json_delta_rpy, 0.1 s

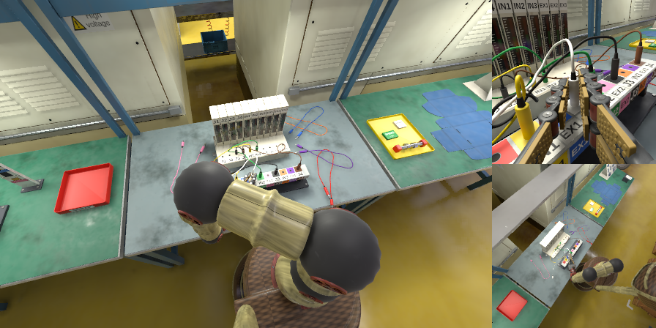R 423 62 148, 70 -71 -11, -71 -70 0, 12. Base. Camera 38 179 922, 50 -12 -85, -23 -97 0

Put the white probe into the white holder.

{"arm": {"position": {"x": -0.3, "y": -0.2, "z": -1.7}, "grip": 0.06}}
